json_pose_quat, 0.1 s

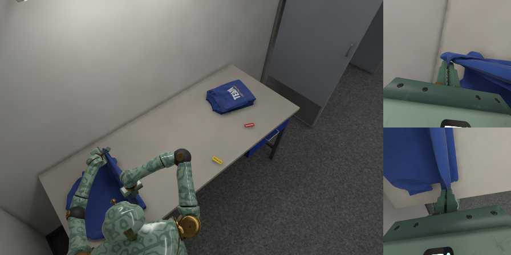R 403 -23 995, 4 8 -100, 31 -95 -7, 2. L 772 103 989, 76 -11 -64, -65 -21 -73, 4. Base. Camera -295 -139 2342, 60 -21 -77, -36 -93 -3
{"right": {"position": [0.403, -0.023, 0.995], "rotation": [0.037, -0.987, -0.157, -0.025], "gripper": 0.002}, "left": {"position": [0.772, 0.103, 0.989], "rotation": [0.223, -0.690, 0.587, -0.359], "gripper": 0.004}, "base": [0.000, 0.000, 0.000]}

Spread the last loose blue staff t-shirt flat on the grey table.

{"right": {"position": [0.404, -0.024, 0.995], "rotation": [0.038, -0.987, -0.157, -0.025], "gripper": 0.000}, "left": {"position": [0.773, 0.102, 0.989], "rotation": [0.225, -0.690, 0.587, -0.358], "gripper": 0.000}, "base": [0.011, -0.035, -0.002]}
